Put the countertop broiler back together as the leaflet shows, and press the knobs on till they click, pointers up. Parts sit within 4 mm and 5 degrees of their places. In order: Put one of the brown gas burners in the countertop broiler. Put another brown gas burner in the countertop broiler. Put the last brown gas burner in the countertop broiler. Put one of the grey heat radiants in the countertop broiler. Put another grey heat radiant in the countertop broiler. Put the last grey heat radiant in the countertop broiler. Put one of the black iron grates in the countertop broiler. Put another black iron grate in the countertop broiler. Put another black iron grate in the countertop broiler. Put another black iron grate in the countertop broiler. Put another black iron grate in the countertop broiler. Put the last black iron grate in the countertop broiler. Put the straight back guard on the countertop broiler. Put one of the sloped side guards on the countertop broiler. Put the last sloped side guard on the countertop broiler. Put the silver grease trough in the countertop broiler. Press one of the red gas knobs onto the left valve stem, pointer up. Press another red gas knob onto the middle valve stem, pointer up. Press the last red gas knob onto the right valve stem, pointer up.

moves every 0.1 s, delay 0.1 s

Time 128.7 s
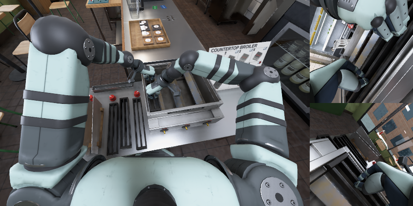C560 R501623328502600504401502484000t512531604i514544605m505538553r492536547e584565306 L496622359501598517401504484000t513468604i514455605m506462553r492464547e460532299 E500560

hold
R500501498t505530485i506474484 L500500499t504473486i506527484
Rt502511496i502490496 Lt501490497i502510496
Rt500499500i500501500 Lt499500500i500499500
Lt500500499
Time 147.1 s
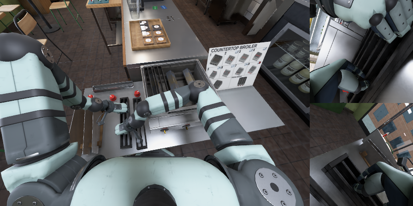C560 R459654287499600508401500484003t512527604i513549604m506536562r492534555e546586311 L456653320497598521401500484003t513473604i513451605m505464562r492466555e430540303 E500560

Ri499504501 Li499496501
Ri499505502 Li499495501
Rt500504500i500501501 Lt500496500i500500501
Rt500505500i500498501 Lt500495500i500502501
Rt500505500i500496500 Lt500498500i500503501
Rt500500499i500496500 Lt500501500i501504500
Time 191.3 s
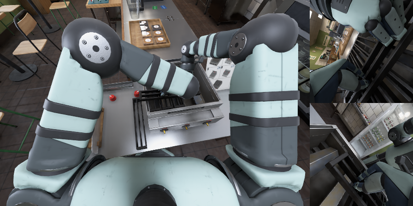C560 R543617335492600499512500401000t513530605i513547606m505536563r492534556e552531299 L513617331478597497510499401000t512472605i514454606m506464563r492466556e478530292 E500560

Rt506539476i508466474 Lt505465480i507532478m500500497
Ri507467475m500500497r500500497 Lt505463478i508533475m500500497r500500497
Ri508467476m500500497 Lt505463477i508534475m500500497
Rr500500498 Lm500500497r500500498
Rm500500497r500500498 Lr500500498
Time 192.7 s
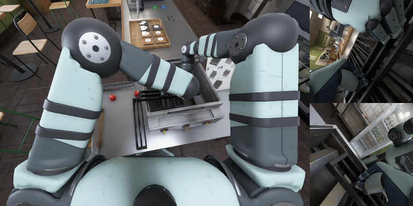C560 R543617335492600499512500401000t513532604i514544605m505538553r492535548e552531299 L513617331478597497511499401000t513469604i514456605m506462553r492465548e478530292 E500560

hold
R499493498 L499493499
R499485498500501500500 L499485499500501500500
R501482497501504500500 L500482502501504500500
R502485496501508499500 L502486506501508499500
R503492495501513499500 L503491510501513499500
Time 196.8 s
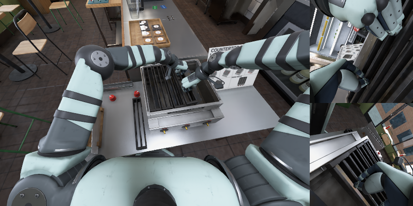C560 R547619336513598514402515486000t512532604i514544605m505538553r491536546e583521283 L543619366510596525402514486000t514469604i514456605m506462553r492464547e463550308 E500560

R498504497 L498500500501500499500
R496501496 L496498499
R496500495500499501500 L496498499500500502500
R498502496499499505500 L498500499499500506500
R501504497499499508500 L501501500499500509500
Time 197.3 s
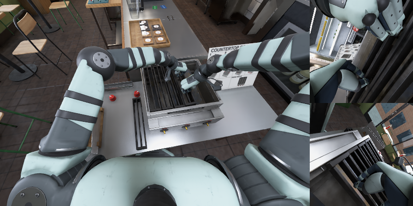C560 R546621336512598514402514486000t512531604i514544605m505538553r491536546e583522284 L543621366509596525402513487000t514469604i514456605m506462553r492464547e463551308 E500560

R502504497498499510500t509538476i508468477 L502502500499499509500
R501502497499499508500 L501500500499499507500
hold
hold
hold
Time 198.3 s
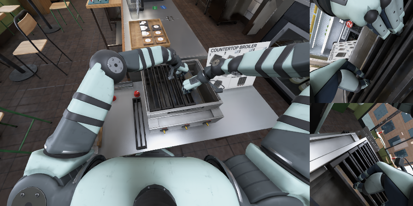C560 R547623336500599512401502485000t512529605i514546606m505537553r491536546e590528286 L543622367498597524401501486000t514471604i514454606m506462553r492464547e471552307 E500560

Rt501500500i500501499 Li500499500
Rt501497499i499508499 Lt500504500i500496500
Rt501497499i499509498 Lt500504500
R499499499i499505497 Lt500504500i499496499
Ri499504499m500500502r500499502 Lt500505500i499495500
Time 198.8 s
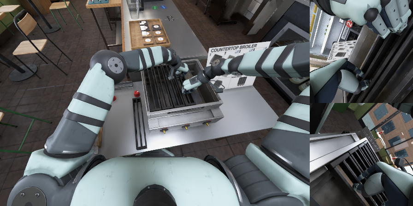C560 R547622336500599512401502485002t513527604i514547603m505537553r491536546e590527285 L543623367498597524401501486001t514472603i514454604m506462553r492464547e471552306 E500560

R498493499t500501500i499505501m500499510r501497509 L499493498i499494501
R498483499t501514496i501493498m500499508r501498507 L499482498t499504501m500501509r500502508
R491476495t503527488i504478490m500500503r500500502 L491475495t500493499i501505499m500501508r500502507e489487499
R477476489501500499500t504532481i506470482m500500497r500500498e495488490 L477475490t501480494i503519493m500500504r500501503e475478499
R462482483t499491503i498509503m500500502r500500502 L462482485t499502501i499498501m500500503r500500503
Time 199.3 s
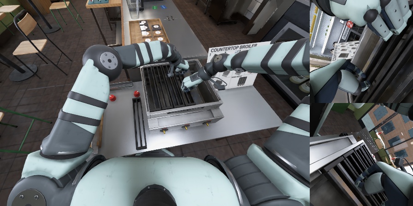C560 R545616335500599512401502485000t513537601i515543602m505536560r492534552e589525282 L541616365498597524401501486000t513471603i514454604m506464560r492466553e469548306 E500560

R452490479502500499500t501499501i499502501m500500503 L451491482500499500500t500504502i499494502
R447497477502500499500t501490503i498508503m500501503r500500503 L447497480t500506502i499491502
R447499477502500499500t500493502m500500501 L447499479
R448499477502500499500m500500501 L447499478
R448499476502500499500 L447499478500500501500e453489486
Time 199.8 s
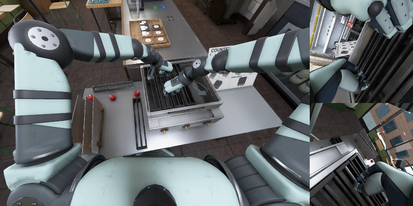C560 R520612325502599515401504485003t513528604i513551605m505537562r492534555e580518281 L516612356497597524401501485004t513473604i513449605m506464562r492466556e446535302 E500560

R447499476502500499500 L446499478500499501500
R448499477502500499500 L447499479
R447499476502500499500 L446499479
R448498477502500499500 L447499479
R449498477503500499500 L447499479500499501500
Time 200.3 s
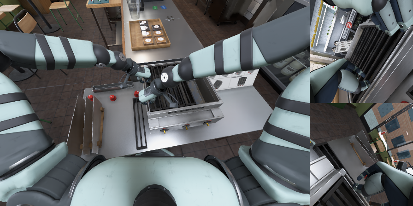C560 R492612313505598519401507485004t513527604i513552605m505537563r492534555e561514283 L488612346497597525401501484004t513473604i513448605m506464563r492466556e422529292 E500560

R448499477 L447499478
R449499478502499500500 L449499478e460507467
R450499478502499499500e461506495 L449499479
R456499480502500499500e469508499 L448500480
R466499484502500500500e478509502 L449499479500499501500
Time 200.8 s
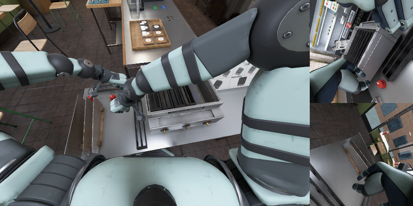C560 R465611302507597522402510485004t513527604i513552605m505537563r492534555e539514280 L460611336496597525401501483004t513473604i513448605m506464563r492466556e400531275 E500560

R480499490 L457499481
R492499495 L467499485
L480500490
L492499496
hold
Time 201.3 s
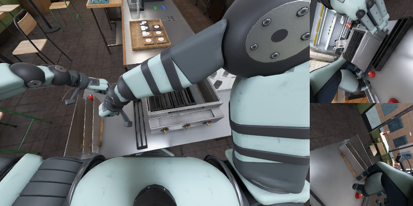C560 R457611299506597524402510485004t513527604i513552605m505537563r492534555e532517280 L442611329496597525402500482004t513473604i513448605m506464563r492466556e389537259 E500560

hold
hold
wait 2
R502500499 L502500499
R503500499
L502499499
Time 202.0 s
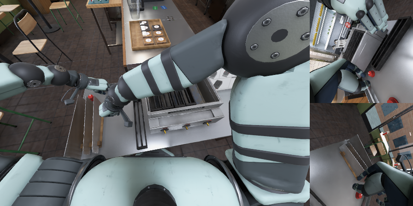C560 R457612299506597524402510485004t513527604i513552605m505537563r492534555e532516280 L442612329495597525402500482004t513473604i513448605m506464563r492466556e388537258 E500560

hold
hold
hold
Re504505510
Re509510518
Re511514522
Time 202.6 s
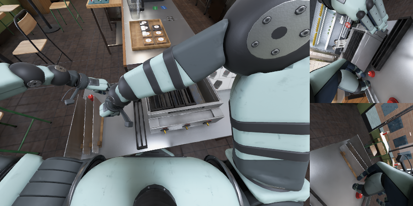C560 R457612299506597524402510485004t513527604i513552605m505537563r492534555e535518283 L442611329495597525402500482004t513473604i513448605m506464563r492466556e389537259 E500560

Re510515521
hold
hold
hold
hold
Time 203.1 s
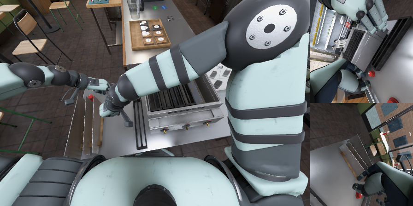C560 R457612298506597523402510485004t513527604i513552605m505537563r492534555e537522288 L442611329495597525402500482004t513473604i513448605m506464563r492466556e388537258 E500560

B498492500
B495479500
B491463499
B489452498
B487445498
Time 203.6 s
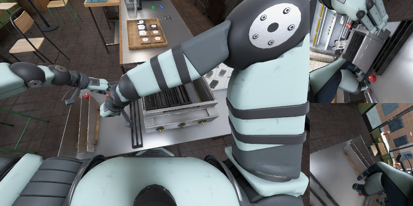C560 R459612298507597523402511485004t513527604i513552605m505537563r492534555e537521288 L443612329496597525402500482004t513473604i513448605m506464563r492466556e388536258 E500560

B488446499
B489454499
B492466499
B496482499
hold
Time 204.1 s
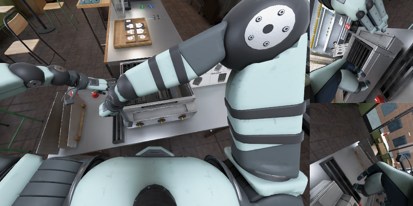C560 R456611299506597524402510485004t513527604i513552605m505537563r492534555e535522289 L441611329495597525402499482004t513473604i513448605m506464563r492466556e386537259 E500560

hold
hold
hold
L504498497501500500500
hold
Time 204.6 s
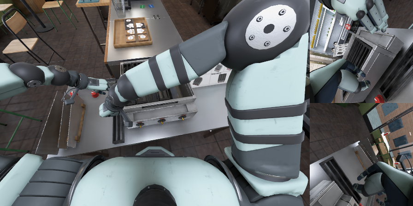C560 R458612298506597523402510485004t513527604i513552605m505537563r492534555e537522288 L442611329495597525402500482004t513473604i513448605m506464563r492466556e388537258 E500560

hold
hold
hold
Re506511513
Re511523525
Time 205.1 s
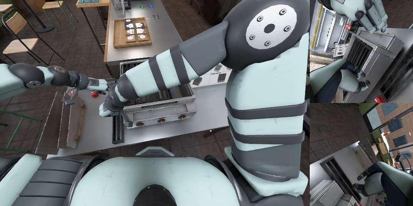C560 R458612299506597524402510485004t513527604i513552605m505537563r492534555e537522288 L442612329496597526402500482004t513473604i513448605m506464563r492466556e388537258 E500560

Re511529528
R501499500e508530525
Re505533523
Re503535521
Re501536519
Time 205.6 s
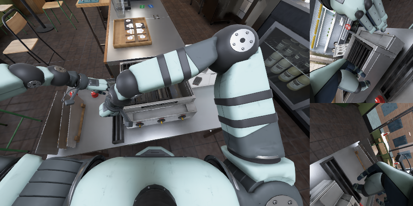C560 R457611298506597523402510485004t513527604i513552605m505537563r492534555e542536301 L442611329496597526402500482004t513473604i513448605m506464563r492466556e388537258 E500560

Re498537516
Re496537513
R498500496e491532508 L502503499
R490501489501500500500e483518501 L502513498
R482505481 L503525497
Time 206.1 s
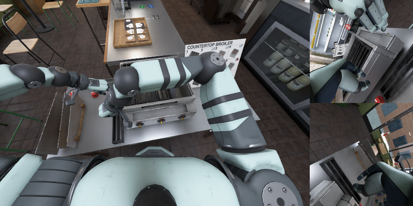C560 R456612297506597523402510485004t513527604i513552605m505537563r492534555e539556308 L442614329496597526402500482004t513473604i513448605m506464563r492466556e388538259 E500560

R477513474 L502537497
R479524475 L502545498500501500500
R488537483 L502548499
R498546491e492529502 L502544499500500501500
R503549495e499534504 L502536499500500501500
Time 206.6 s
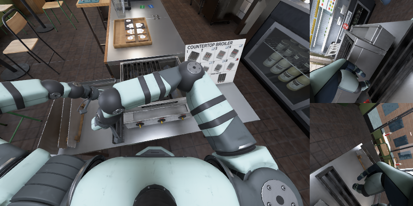C560 R448624288507597524402511485004t513527604i513552605m505537563r492534555e529560306 L443634328496597525401500483004t513473604i513448605m506464563r492466556e388544267 E500560

R504545495e499532503 L501525498
R503537495 L501513498e500509507
R503528496 L500505499
R502514498
R501504499 L501499499
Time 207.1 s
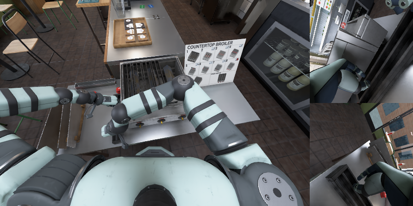C560 R449644286506597524402510485004t513527604i513552605m505537563r492534555e528575307 L443644328496597525401500483004t513473604i513448605m506464563r492466556e388550273 E500560

hold
R501500500
hold
hold
R502507499 L500507499500501500500
R502515499 L500514499500502500500
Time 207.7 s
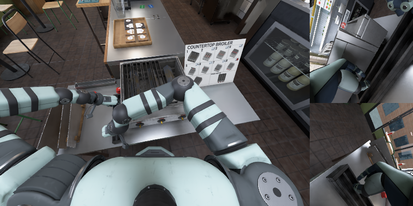C560 R449646286506597524402510485004t513527604i513552605m505537563r492534555e528576307 L443645328496597525401500484004t513473604i513448605m506464563r492466556e388550274 E500560

R501517499 L500516499
R501515499 L500514499500501501500
R501512499 L501512499
R501510498 L501510499
R501506499 L501505499
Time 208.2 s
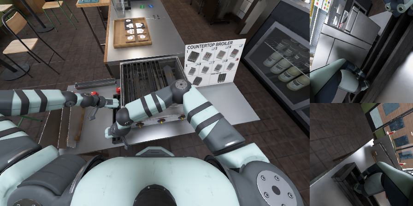C560 R449653286506597524402510485003t513527604i513550605m505537563r492534555e528580307 L443653328496597525401500485004t513473604i513449605m506464563r492466556e390554278 E500560

hold
Li499498501
Ri499503501
Rt500502500i500502501 Lt500499500i500499501
R502504499t500505500i500498501 L500502500t499496500i500503500
R502505499i500497500 L500503500t500496500i501505500
Rt500505500 Lt500496500i501505500
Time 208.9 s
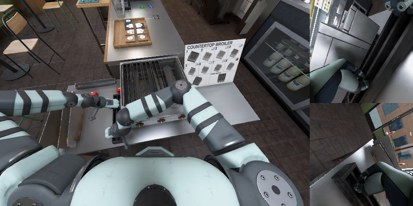C560 R449654286506597524402510485000t513530604i513548605m505537563r492534555e528581307 L443653329496597525401500485001t513471604i513452605m506464563r492466556e390555279 E500560

Rt500501500 Li500503500
Rt502515494i503486494m500500498r500500499 Lt501487495i502514494m500500499r500500499
Rt504528485i506473485m500500497r500500497 Lt503473486i505527484m500500497r500500497
Rt505536477i507466476 Lt505464478i508534475
Rt505535478m500500497r500500498 Lm500500497r500500497
